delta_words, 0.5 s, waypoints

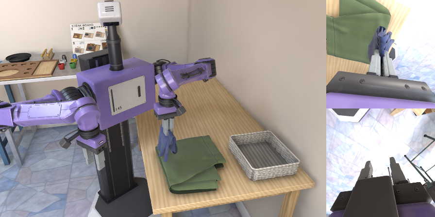R -252 613 717, 0 100 0, 83 0 -56, 45. L 6 578 855, 0 100 0, -94 -1 -35, 9. Base. Camera 815, -1 49 87, 100 2 0

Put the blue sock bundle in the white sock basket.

R right 0 L right 0 tipaway 0 close 3 B506500500
